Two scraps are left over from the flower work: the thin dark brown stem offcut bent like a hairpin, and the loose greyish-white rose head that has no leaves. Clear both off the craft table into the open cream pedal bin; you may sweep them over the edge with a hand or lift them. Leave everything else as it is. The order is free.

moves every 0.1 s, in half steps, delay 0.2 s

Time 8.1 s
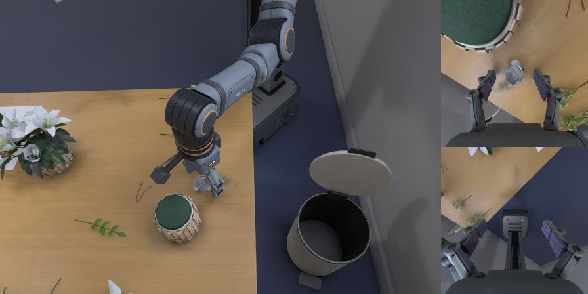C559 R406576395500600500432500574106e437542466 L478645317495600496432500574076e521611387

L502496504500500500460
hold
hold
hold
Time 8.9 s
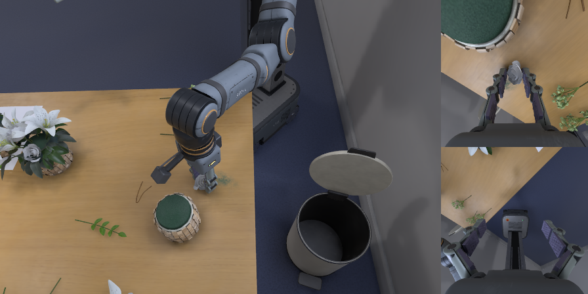C559 R406576395500600500432500574106e437542466 L478645317495600495432500574032e522611387

hold
hold
hold
L502498504500500500497
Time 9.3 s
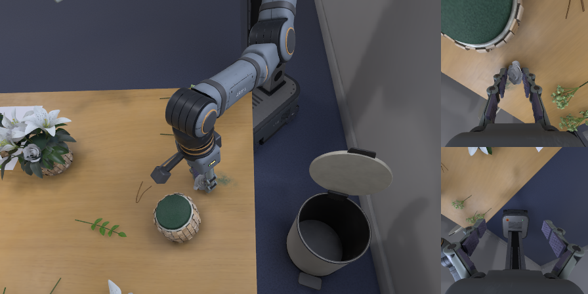C559 R406576395500600500432500574106e437542466 L478645317495600495432500574030e522611387

L503488503
L508478503
L514460502
R503498507 L519444503
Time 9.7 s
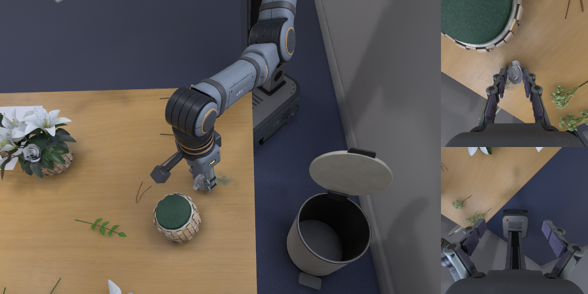C559 R406576395500600500432500574106e437542466 L478645317495600495432500574031e522611387

L519442503
L517452503
L511468504
hold
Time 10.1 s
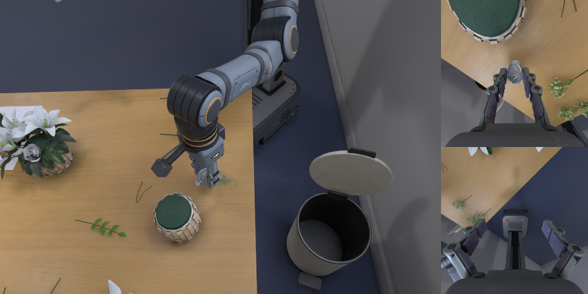C559 R406575395500600500432500574106e437542466 L481638317495600495432500574031e523609386

hold
hold
hold
hold
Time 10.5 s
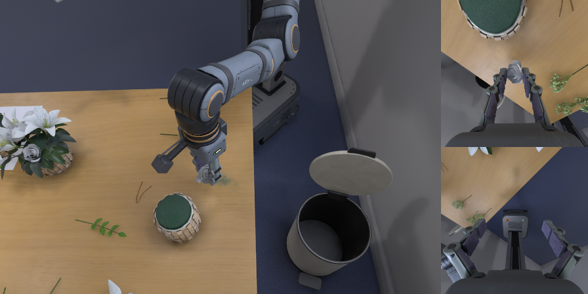C559 R406576394500600500432500574106e437542466 L482635317495600496432500574031e523608385

L517496499500502500500
L537496494499506498500
L569494489498510496500
L596496485498516495500
L622504485496520491500
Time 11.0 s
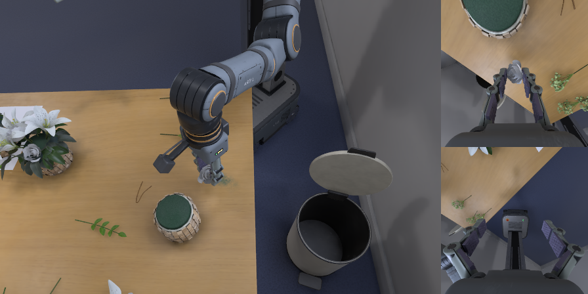C559 R406576395500600500432500574106e437542466 L484635317495600495433500574031e525608385

L636516485496522491500
L639534488495522489500
L637552494495524489500
L627572500493524490500
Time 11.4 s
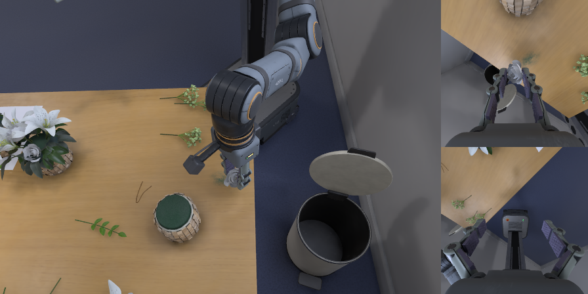C559 R406575394500600500432500574106e437543466 L497635314498600494439503579031e538608384

L616588505494524492500
L605602510494524492500
L596610514496524491500
L591616517496524491500
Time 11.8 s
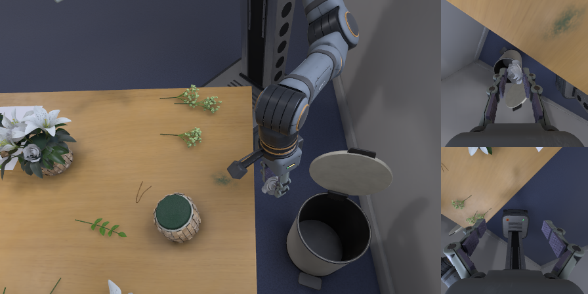C559 R406575395500600500432500574106e437543466 L519646313503600491451509587031e557608387

L587618518495524489500
L587620518495524489500
L585622519493524490500
L581624519494524492500
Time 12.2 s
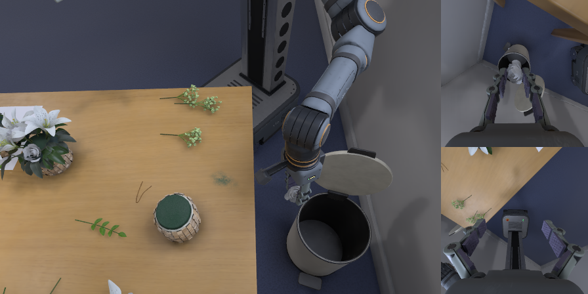C559 R406576395500600500432500574106e437543466 L534664314506599488463513592031e571607392

L579626520494522492500
L574628519496522491500
L571630521495522489500
L566632521495524489500
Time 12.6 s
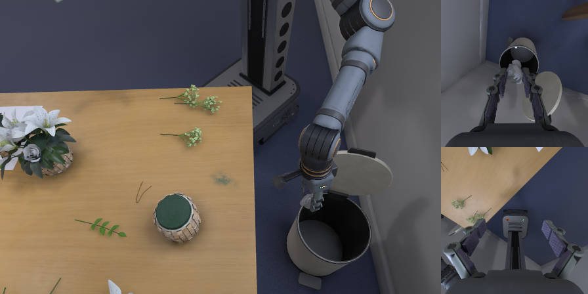C559 R406575395500600500432500574106e437543466 L546683317509598485475517595031e576609397

L564634522493524490500
L563634522493524490500
L560632521493524490500
L555628521493522490500
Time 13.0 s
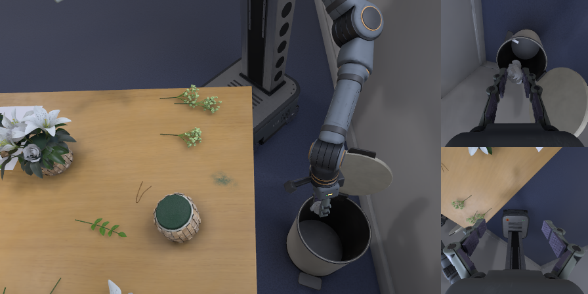C559 R406576395500600500432500574106e437543466 L557703319512598482488520597031e573617402

L548618520493522490500
L539596518496518491500
L526570515497514493500
L512542512
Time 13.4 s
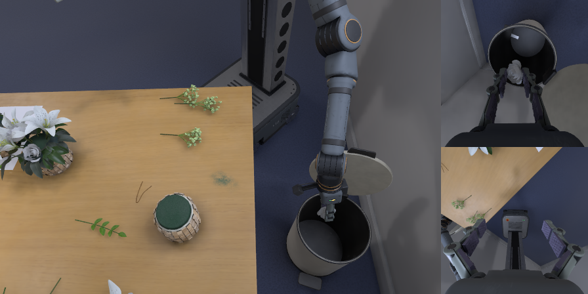C559 R406575395500600500432500574106e437543466 L566723322514596477500523597031e564625404

L504520509498504496531
hold
hold
hold
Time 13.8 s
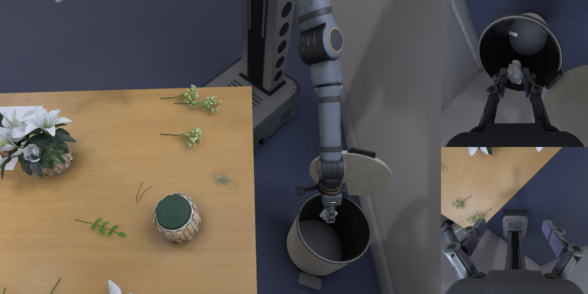C559 R406576395500600500432500574106e437543466 L569733323515596475507524597031e554626400

hold
hold
L499494503
hold
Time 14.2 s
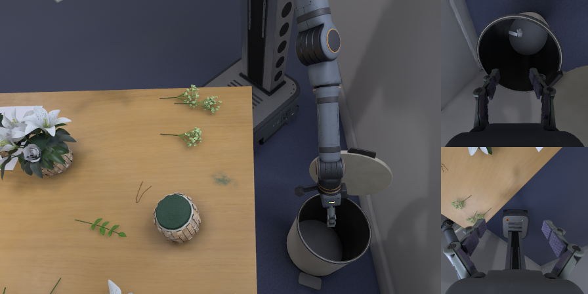C559 R406576395500600500432500574106e437543466 L569733323516595475507524597062e553626399

hold
hold
hold
L497492503
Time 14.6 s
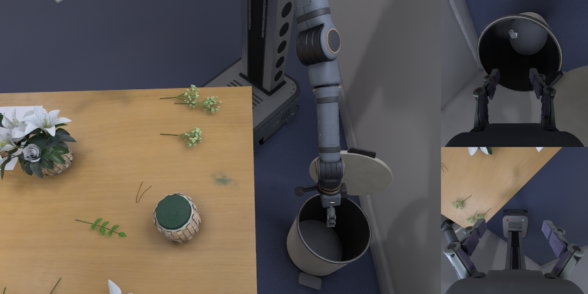C559 R406576395500600500432500574106e437543466 L569733323516595475507524597062e553626399

hold
hold
hold
hold
hold
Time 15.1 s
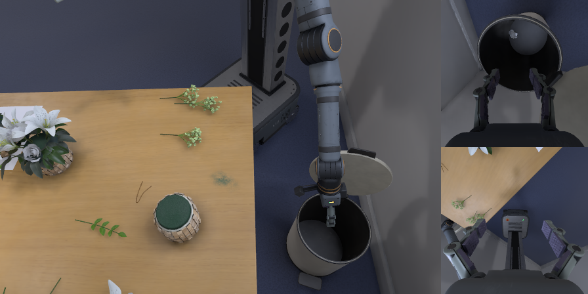C559 R406576395500600500432500574106e437543466 L569733323516595475507524597062e554626400

L495480502501498502464
L485462500502494504500
L470430500501490508500
L455404502503486512500
L443382504506484513500
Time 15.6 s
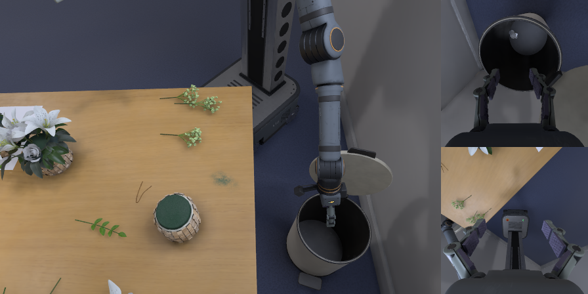C559 R406576395500600500432500574106e437543466 L569731323516596475506524597059e557627402

L434370505507482515500
L430362505507480516500
L427360504507478516500
L425358505509478516500
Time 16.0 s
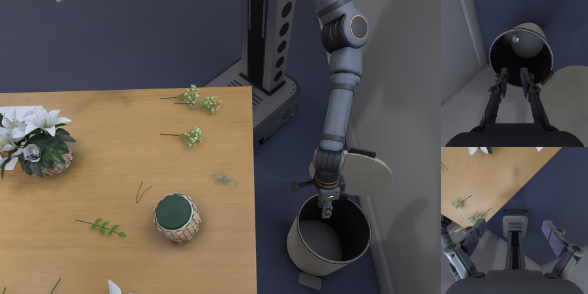C559 R406576395500600500432500574106e437543466 L561716322512597478497523597026e571622405

L425358503509478516500
L424358501510480517500
L424360501508478518500
L424360501507478516500
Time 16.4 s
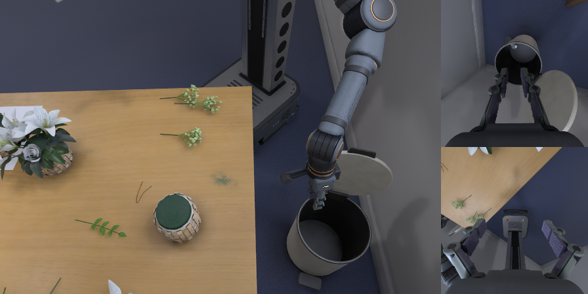C559 R406576395500600500432500574106e437543466 L550695323507598482484519597026e580609401

L421360500507478516500
L420360498507478516500
L419360499507478516500
L419360499507478516500
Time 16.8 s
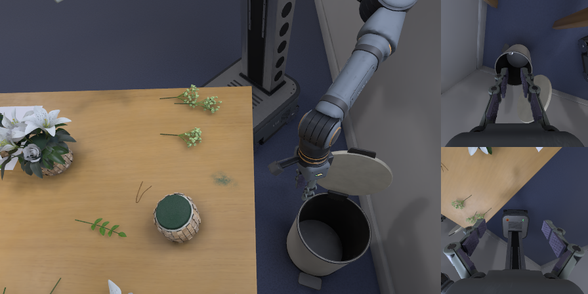C559 R406576395500600500432500574106e437543466 L539675322500599486472513595026e583595395

L419362499507478516500
L414366499506478517500
L407374498506478517500
L393390500505480515500
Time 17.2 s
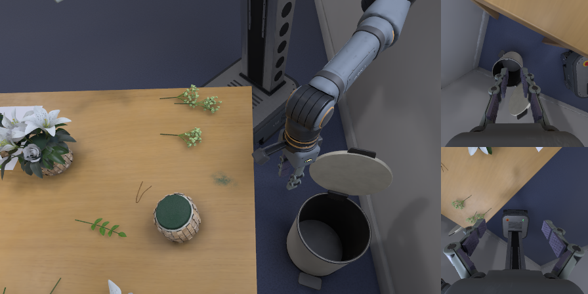C559 R406576395500600500432500574106e437543466 L526654322494599489460507592026e580590392

L376410501505482511500
L360436501503482507500
L348458502502484504500
L341478503501484502500
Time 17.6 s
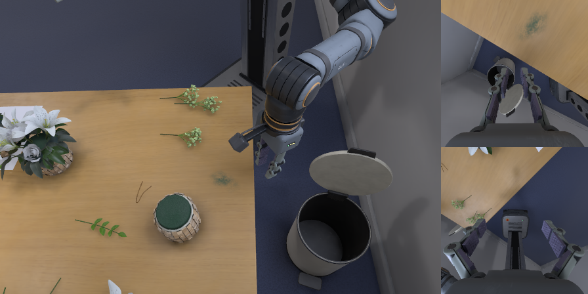C559 R406575395500600500432500574106e437543466 L512638321487599491450501587026e568602388

L340492504500486500500
L339502506499486498500
L340506505499486498500
L341512501499486498500
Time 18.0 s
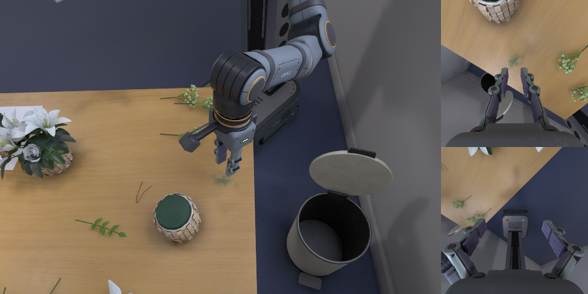C559 R406576394500600500432500574106e437543466 L489633321486599491443499582026e540612386

L344516493499486498500
L354524482498486501500
L370530473498488501500
L397530471498490501500
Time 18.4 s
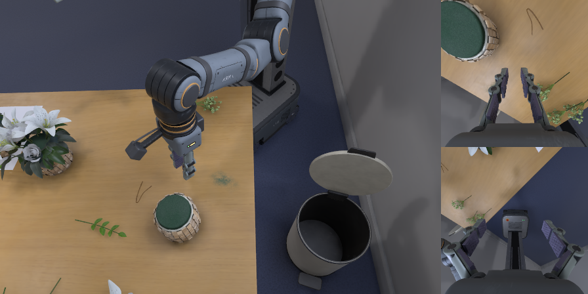C559 R406575395500600500432500574106e437542466 L466636320488599491437499577026e515610388

L426524476
L455514487
hold
L491500500
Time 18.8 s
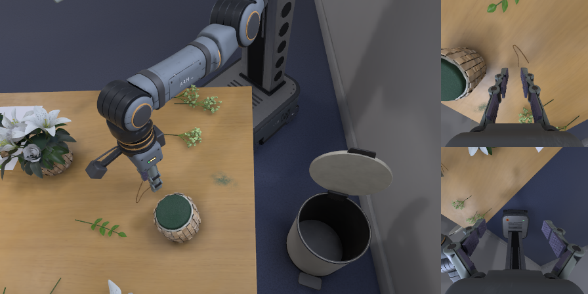C559 R406576394500600500432500574106e437542466 L450640316489599492432499574026e500595388

hold
hold
R501500508
hold
